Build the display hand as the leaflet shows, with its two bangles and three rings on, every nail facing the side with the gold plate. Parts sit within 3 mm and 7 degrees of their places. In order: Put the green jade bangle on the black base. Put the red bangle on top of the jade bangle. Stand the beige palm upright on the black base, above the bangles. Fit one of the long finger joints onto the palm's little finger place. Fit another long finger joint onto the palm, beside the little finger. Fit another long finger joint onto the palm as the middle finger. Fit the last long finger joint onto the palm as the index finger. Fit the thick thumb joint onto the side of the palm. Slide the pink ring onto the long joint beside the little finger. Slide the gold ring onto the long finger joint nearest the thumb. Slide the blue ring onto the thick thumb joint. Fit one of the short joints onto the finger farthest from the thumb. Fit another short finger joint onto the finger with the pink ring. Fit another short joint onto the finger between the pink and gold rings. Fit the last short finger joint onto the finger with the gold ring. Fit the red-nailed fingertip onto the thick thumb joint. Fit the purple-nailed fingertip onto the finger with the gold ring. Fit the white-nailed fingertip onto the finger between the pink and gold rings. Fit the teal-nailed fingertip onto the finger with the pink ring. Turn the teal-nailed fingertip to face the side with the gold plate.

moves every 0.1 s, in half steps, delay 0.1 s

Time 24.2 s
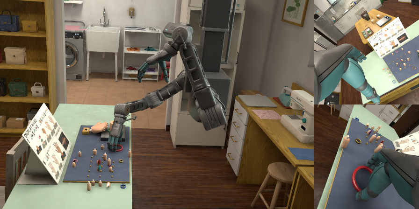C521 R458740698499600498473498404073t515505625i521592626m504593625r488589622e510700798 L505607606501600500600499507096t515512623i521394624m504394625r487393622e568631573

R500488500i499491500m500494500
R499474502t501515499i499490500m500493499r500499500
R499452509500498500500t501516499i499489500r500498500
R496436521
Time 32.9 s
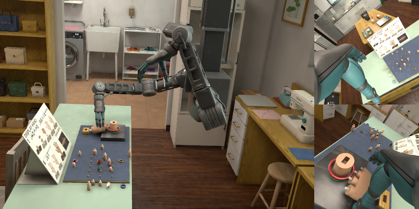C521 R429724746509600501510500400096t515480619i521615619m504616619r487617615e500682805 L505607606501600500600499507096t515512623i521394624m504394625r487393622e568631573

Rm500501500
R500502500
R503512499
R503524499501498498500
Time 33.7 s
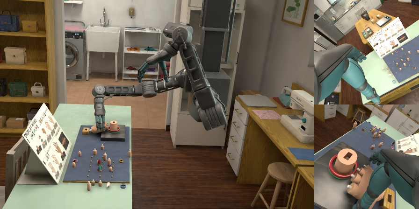C521 R430730746510599501511500401096t515478618i521616619m504617620r487617615e501684804 L505607606501600500600499507096t515512623i521394624m504394625r487393622e568631573

hold
hold
hold
Rt500509505i500486507m500487506r500489506
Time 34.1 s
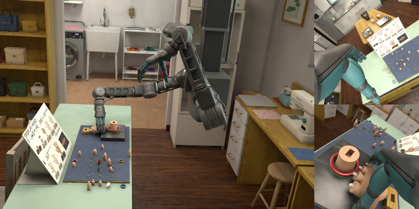C521 R430732746510599501511500401096t515478618i521616619m504617620r487617615e501684804 L505607606501600500600499507096t515512623i521394624m504394625r487393622e568631573

Rt500512506
Rt500511505i500485505m500488504r500489505
Rt500511503i500493502m500489501r500490502
Rt500505501i499499500m500499500r500491500
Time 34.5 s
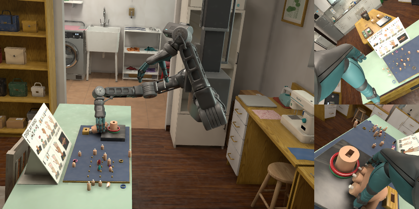C521 R430732746510599501511500401096t515490623i522603625m504600625r487601622e501684804 L505607606501600500600499507096t515512623i521394624m504394625r487393622e568631573

Rt501509502i499493502m500500501
Rt501520503i499485503m500496500
Rt501529504i499479504m500492501r500496501
Re497490508
R500502500t500533504i499476502m500489500r500494501e494476517
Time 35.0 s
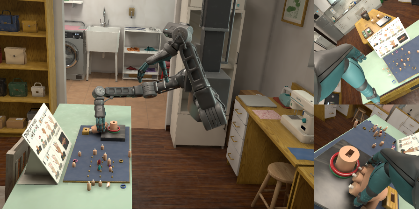C521 R430731746510599501511500401094t515492624i522601626m504600626r487597622e500683804 L505607606501600500600499507096t515512623i521394624m504394625r487393622e568631573

Rt500533503r501496500e492468521
Ri498478501e491466518
Re492464516
Rm501490500r500495501e491464514
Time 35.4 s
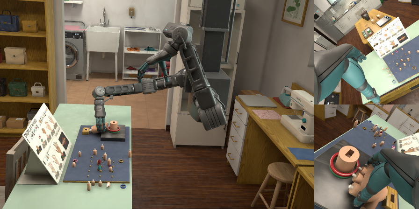C521 R430731746510600502511500401094t515491624i522600625m503599626r487596621e498676808 L505607606501600500600500507096t515512623i521394624m504394625r487393622e568631573

Re491464511
R502504501e492466509
R502504501498500499500e491464506
Re491462504
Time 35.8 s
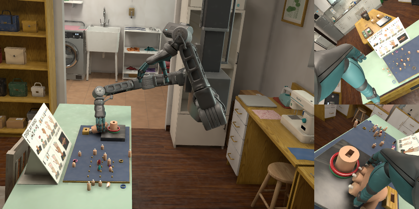C521 R430731746510600501511500401094t515491624i522600625m503599625r487596622e496668810 L505607606500600500600500507096t515512623i521394624m504394625r487393622e568631573

Re490464501
R502496501
R502484501
R501458498t499533503r501496500
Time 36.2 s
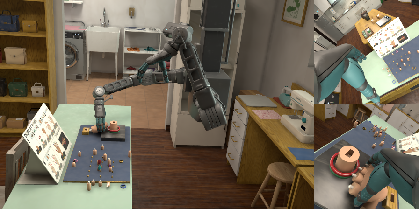C521 R430731746510600501511500401094t515491624i522600625m503599626r487596622e495663811 L505607606501600500600499507096t515512623i521394624m504394625r487393622e568631573

R498430499
R498418499496506500500e505464522
R502430501489518498500
R504448505481532497500
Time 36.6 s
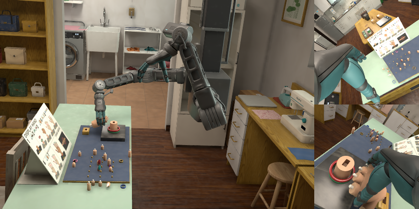C521 R430717746510599498507497400094t515491624i522599625m503599626r487596622e497657816 L505607606500600500600500507096t515512623i521394624m504394625r487393622e568631573

R504462505471542498500
R504472505466546497500
R507476504464548496500
R507478504464548496500e557508560
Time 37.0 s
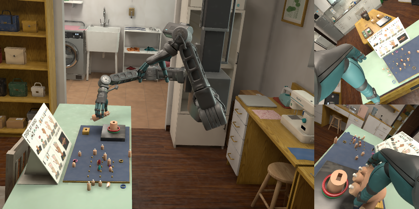C521 R431709746508596474476477406094t515491624i522599625m503599626r487596622e507660829 L505607606500600500600500507096t515512623i521394624m504394625r487393622e568631573

R510480504466548497500
R510482504466548497500t498533503i497479501m502490500r502495500
R511484502466548497500
R511484502466548497500
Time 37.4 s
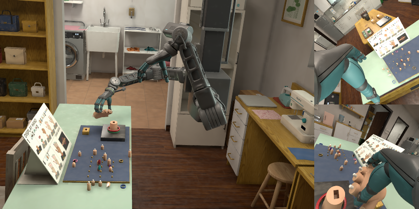C521 R433704746494585447442454433094t514490624i522599625m504599625r488595621e519661840 L505607606501600500600500507096t515512623i521394624m504394625r487393622e568631573

R512484503466548497500
R512484503466548497500
R513486501466548497500
R513486499466548497500e523500512
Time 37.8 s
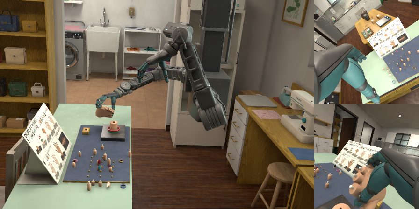C521 R434700746477572434424444466094t514490624i522599625m504599626r488595621e528661846 L505607606501600500600500507096t515512623i521394624m504394625r487393622e568631573

R514486497466548497500e516506508
R515488498466550497500t500533504i498480502r500495501e509516501
R514486497466550497500e499522494
R514488497466548497500e491532487
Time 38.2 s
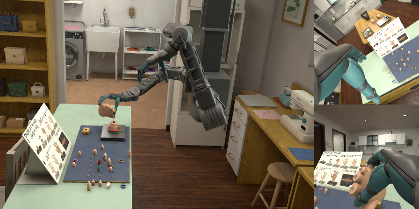C521 R437697746450553431419444515094t514490624i522599625m504599626r487595622e531664847 L505607606501600500600500507096t515512623i521394624m504394625r487393622e568631573

R515486495466548497500e484540480
R518486495466548497500t501533504r501497500
R518486495466548497500
R518488495466550497500
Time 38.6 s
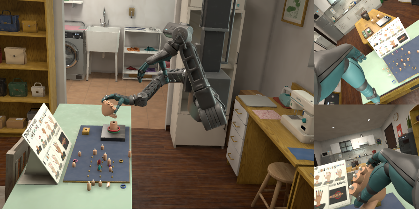C521 R440694746431540440428453551094t514490624i522599625m504599626r487595622e526673842 L505607606501600500600499507096t515512623i521394624m504394625r487393622e568631573

R517488492466550497500
R520490491468548499500
R521492490468548499500
R523498491466550497500
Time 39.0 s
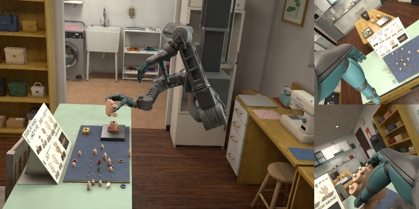C521 R445691745412528463456474586094t514490624i522599625m504599626r488596622e519686828 L505607606501600500600499507096t515512623i521394624m504394625r487393622e568631573

R521506490466550497500e490590404
R515512491468546499500e512594403
R509518494475538498500e519578415
R502514497484526499500e514548440
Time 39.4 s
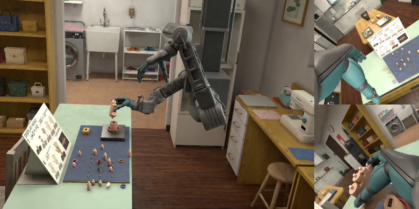C521 R448693744404525485483494598094t514490624i522599625m504599626r488596622e519703809 L505607606501600500600499507096t515512623i521394624m504394625r487393622e568631573

hold
Rt502533504r500496501
hold
hold
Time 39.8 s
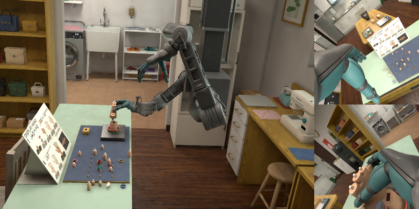C521 R448695745403525492491499600094t514490624i522599625m504599626r487596622e520706806 L505607606501600500600499507096t515512623i521394624m504394625r487393622e568631573

R500504500499500497500e508508498
R501510503498498492500e514514497
R500512504499498490500e515514498
R500512504500498493500e515512498
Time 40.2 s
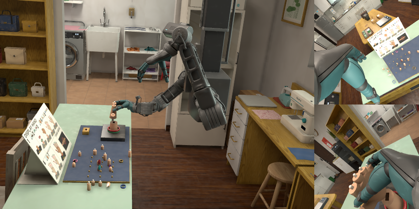C521 R448697745405528491490500600094t515490624i522599625m504599626r487595622e523708805 L505607606501600500600499507096t515512623i521394624m504394625r487393622e568631573

hold
R502502501499500497500
hold
hold
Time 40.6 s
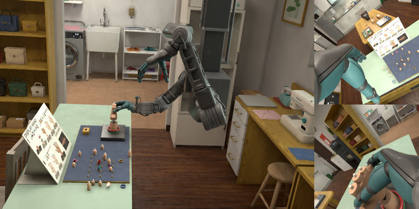C521 R449698745406531490490500599094t515490624i522599625m504599626r487595622e524709805 L505607606501600500600500507096t515512623i521394624m504394625r487393622e568631573

R500498500501500498500e505504496
Re508508491
R500500500501500498500
R500500500
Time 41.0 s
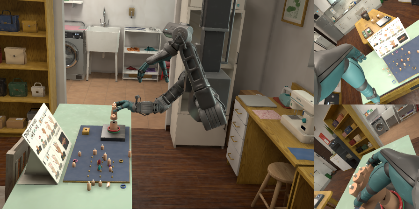C521 R449698745406532490490500599094t515490624i522599625m504599626r487595622e525710804 L505607606501600500600499507096t515512623i521394624m504394625r487393622e568631573

hold
hold
Rt502532504i497479502r501497500e505506496
R498500499e511510493
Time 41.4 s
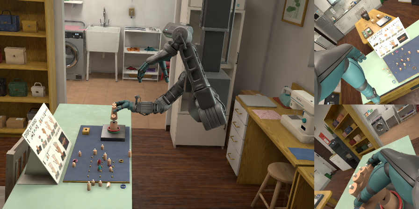C521 R449698745406533491490500599094t515490624i521599625m504599626r487595622e525711804 L505607606501600500600499507096t515512623i521394624m504394625r487393622e568631573

R498506499e517512492
R500512500e519514493
R502514501e518514495
R500510500e516512494
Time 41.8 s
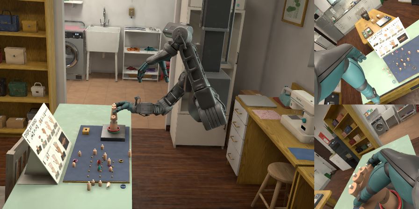C521 R448700745406533491490500599094t515490624i521599625m504599626r488595622e529713803 L505607606501600500600499507096t515512623i521394624m504394625r487393622e568631573

hold
R500502500
Rt500531504r500496500
hold
R500502500
R500512500499500502500e516512494
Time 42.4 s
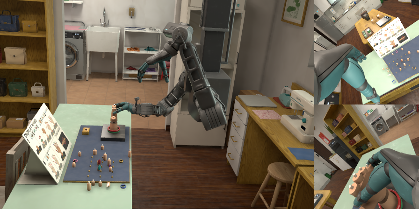C521 R448701745406533490490500599094t515490624i521599625m504599626r487595621e530714802 L505607606501600500600499507096t515512623i521394624m504394625r487393622e568631573

R500520500e531520489
R501518498e531520489
R501510498e521512492
Re511506498
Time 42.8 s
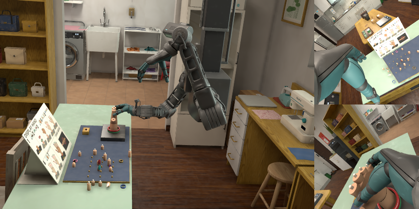C521 R449704745406532490490500599094t515490624i521599625m504599626r487595621e536718800 L505607606501600500600500507096t515512623i521394624m504394625r487393622e568631573

R500502500
R500502500500500500500
hold
Rt500523504i499484502m501493501
Rt500508502i500495501m500498500r500499500
Rt500499500i500501500m500501500r500501500
Rt500498499i499502500m500503500r500504500
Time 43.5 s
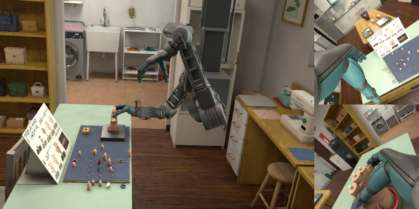C521 R449705745406532490490499599096t515488623i522600625m504600626r487596621e536718800 L505607606501600500600499507096t515512623i521394624m504394625r487393622e568631573

Rt500496498i499502500m500505500r500504500
Rt500491494i499513495m500512496r500516497
Rt500492496i500513495m500510497r500513497
R500500500t500498499i500507497r500509498
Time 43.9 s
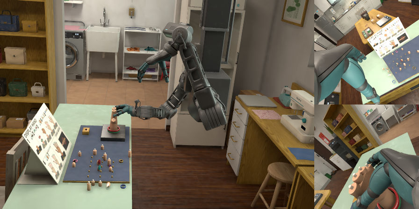C521 R449705745406532490490500599096t515480619i521614620m503611623r487611619e536718800 L505607606501600500600499507096t515512623i521394624m504394625r487393622e568631573

R503500499
R512496500i500498501e518510495
R526492504e538520489
R547486508e556526486
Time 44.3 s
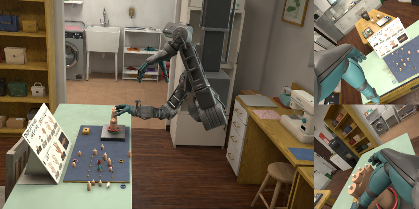C521 R452704746406532490490500599096t515482620i521612621m503612623r487612619e540720799 L505607606501600500600500507096t515512623i521394624m504394625r487393622e568631573

R560482510e567526483
R556482509503502499500e564522481
R542486508e551514483
R521492504e530508490
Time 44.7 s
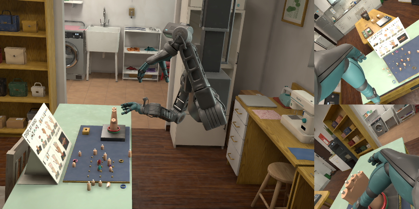C521 R463700747406533491490499599096t515482620i521612621m503612623r487612619e553724795 L505607606501600500600500507096t515512623i521394624m504394625r487393622e568631573

hold
hold
R500500500
hold
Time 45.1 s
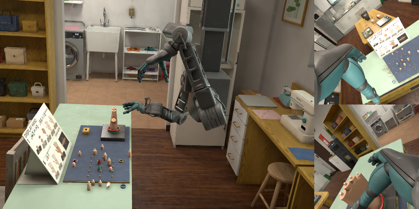C521 R463700748406533491490499600096t515482620i521612621m503612623r487612619e554725795 L505607606501600500600500507096t515512623i521394624m504394625r487393622e568631573

R500492500e500492500 L500492500e500492500
R500478500e500478500 L500478500e500478500
R498462499e499464497 L500462500e500462500
R500452500e498458496 L500452500e497454501
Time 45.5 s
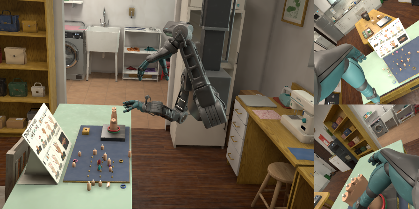C521 R463695748406533491490499600096t515482620i521612621m503612623r487612619e554721795 L505602606500600500600500507096t515512623i521394624m504394625r487393622e568627573

R500448500e497458498 L500450500e494452501
R500452500e497458498 L500452500e494454501
R500458500e498458499 L500458500e500458500
R500462500e500458500 L500462500e503460499
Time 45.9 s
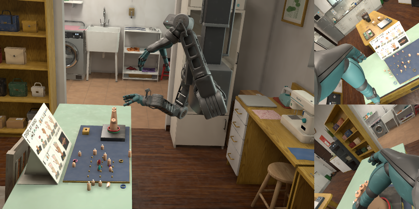C521 R463685748406533491490499600096t515482620i521612621m503612623r487612619e554711794 L505592606501600500600499507096t515512623i521394624m504394625r487393622e567617573

R500460500e500458500 L500460500e500460500
R500458500e500458500 L500458500e500458500
R500460500e500458500 L500460500e500458500
R500464500e502458501 L500464500e503462499
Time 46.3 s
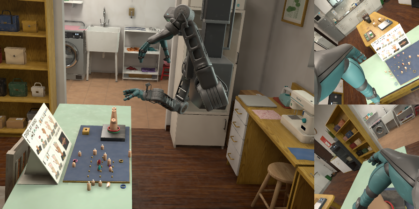C521 R463676748406533491490499600096t515482620i521612621m503612623r487612619e554702794 L505583606501600500600499507096t515512623i521394624m504394625r487393622e567608573

R500472500e505458503 L500472500e508466498
R500484500e505474503 L500486500e508480498
Re502492501
hold
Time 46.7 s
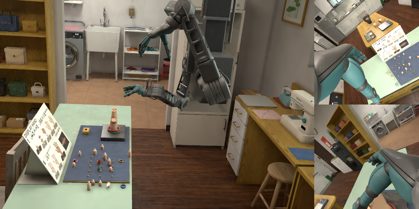C521 R463672748406533491490499600096t515482620i521612621m503612623r487612619e554697795 L505580606501600500600499507096t515512623i521394624m504394625r487393622e568603573

hold
L500498500
R500500500
B500504503
B500512508
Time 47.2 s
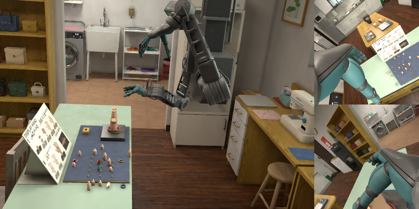C521 R463672747406533491490499599096t515482620i521612621m503612623r487612619e554697794 L505579606501600500600499508096t515512623i521394624m504394625r487393622e569603572

B500523515
B500535522
B501544529
B502552534
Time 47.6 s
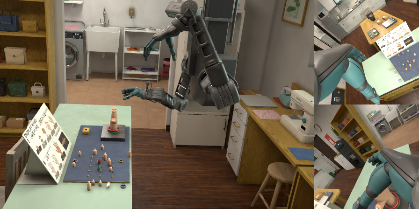C521 R463672726407533485484499599096t515482620i521612621m503612623r487612619e550697779 L513579587501600500599500514096t515512623i521394624m504394625r487393622e578603558

B504558537
B506563540
B508566542
B510567543
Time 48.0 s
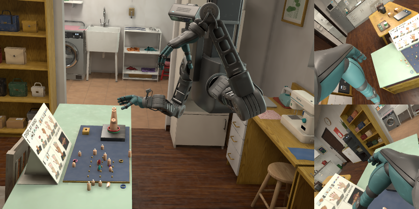C521 R462672685409533474472499596096t515482620i521612621m503612623r487612619e543697748 L529579553500600500597500526096t515512623i521394624m504394625r487393622e598603532

B512565543
B513562541
B514557538
B515551534
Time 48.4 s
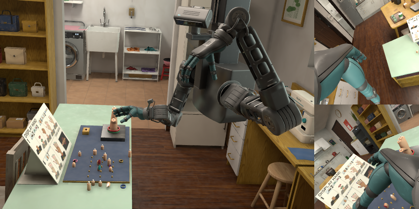C521 R465672642413533463461499592096t515482620i521612621m503612623r487612619e537697714 L547579519500600500593500537096t515512623i521394624m504394625r487393622e617603507

B514543530
B511534524
B508524517
B506514510
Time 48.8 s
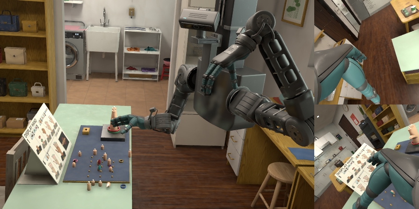C521 R467673615416533456454499589096t515482620i521612621m503612623r487612619e533697694 L559579499501600500590500544096t515512623i521394624m504394625r487393622e629603493

hold
hold
hold
hold
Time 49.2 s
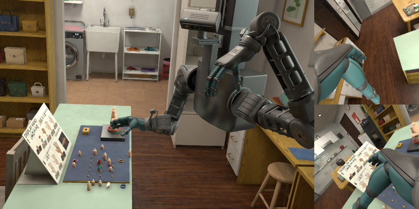C521 R467672615416533456453499588096t515482620i521612621m503612623r487612619e533697693 L559579499501600500589499545096t515512623i521394624m504394625r487393622e630603492

hold
hold
hold
hold
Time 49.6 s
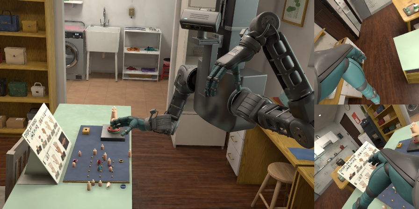C521 R467672614416533456453499588096t515482620i521612621m503612623r487612619e533697692 L559579499501600500589500545096t515512623i521394624m504394625r487393622e630603492

R498496499499500502500
R496492500498500506500
R491484499496498510500e502500501
R487474499496498514500e504502500
R485466498494496517500e504500500
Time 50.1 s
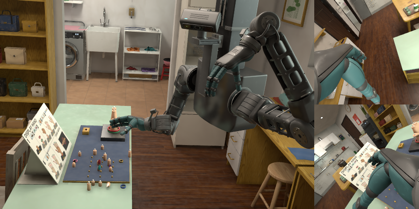C521 R465670614415527455453498588096t515482620i521612621m503612623r487612619e533697692 L559579499501600500589499545096t515512623i521394624m504394625r487393622e630603492

R482460495492496523500e502500504
R482452495492494528500e502500504
R482444495494492532500e504500505
R484438495494492536500e504500505
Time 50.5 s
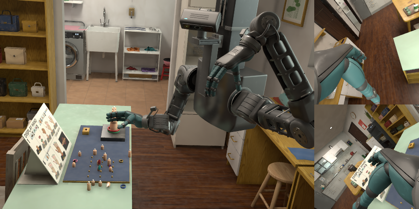C521 R461658613414506450449493586096t515482620i521612621m504612623r487612619e534697693 L559579499501600500589500545096t515512623i521394624m504394625r487393622e630603492

R487434494494490539500e504500505
R494430491498486541500e506500506
R499428490501484543500e506500506
R505430484503482544500e506500506
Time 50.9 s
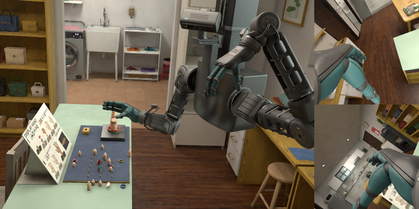C521 R459644611420483443446481582096t515482620i521612621m504612623r487612619e535697694 L559579499501600500589499545096t515512623i521394624m504394625r487393622e630603492

R510434480507480545500e506500506
R516440475513478544500e505498508
R519452470520478543500e505498508
R522464465524476541500e506500509
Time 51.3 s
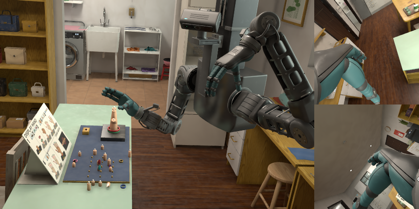C521 R462629605438465430444457571096t515482620i521612621m504612623r487612619e536697695 L559579499501600500589500545096t515512623i521394624m504394625r487393622e630603492

R523480460531474536500e506500509
R522498457537476531500e505500510
R515518457543478525500e505498510
R508536458548480518500e505498510
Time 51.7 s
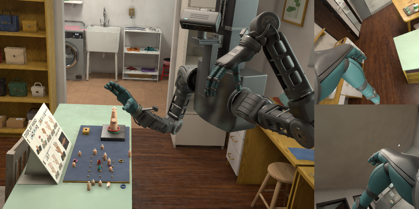C521 R468627594463474411449425543096t515482620i521612621m504612623r487612619e537697697 L559579499501600500589499545096t515512623i521394624m504394625r487393622e630603492

R500554462552482512500e505498510
R492572471556486505500e507500511
R480586483558490499500e508500510
R472596496559496492500e509498508
